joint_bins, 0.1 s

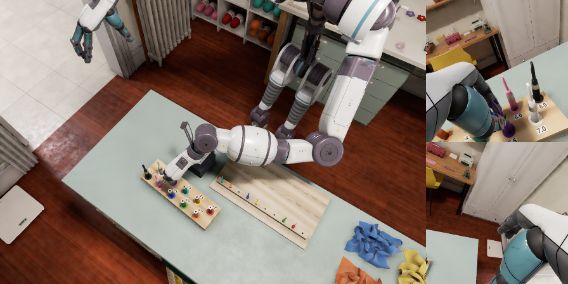R joints 95 46 -50 97 57 -104 47, 749 -291 587, 0 0 -100, 98 -20 0, 119, tips 21 -13 152, 30 130 154, 6 130 155. L joints 56 20 -54 89 18 -69 63, 796 -20 115, 10 -21 -97, -99 -11 -8, 0, tips 22 -46 153, 25 -72 154, 9 -56 79. Torso joints 551. Base. Camera 1027 414 1242, -35 -33 -87, -70 72 1

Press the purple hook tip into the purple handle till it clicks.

128 128 128 128 128 128 128 255 128 128 128 128 128 128 128 128 128 128 128 128 128 128 128 128 1 128 126 127 128 130 127 128 128 128 128 128 128 128
